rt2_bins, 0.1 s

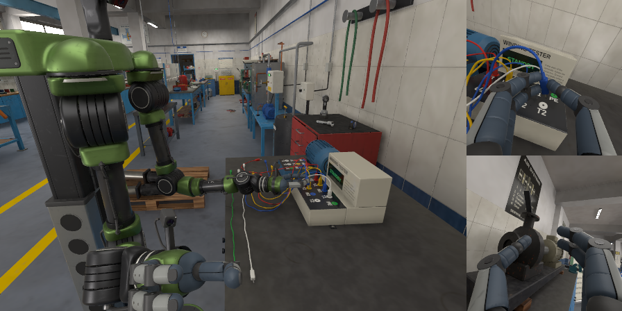R 339 -611 1340, 43 -69 58, -90 -35 26, 40, tips 0 -29 145, 12 28 147, -12 28 146. L 677 52 1101, 99 16 1, 15 -97 19, 6, tips 0 12 144, 12 -12 146, -12 -10 147. Base. Camera 364 -784 1531, 4 94 -35, 100 -5 -3

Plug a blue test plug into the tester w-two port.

0 128 128 128 128 128 128 173 128 128 128 128 128 128 128 128 128 135 133 122 143 132 128 255 128 128 128 128 128 128 128 128 128 128 128 128
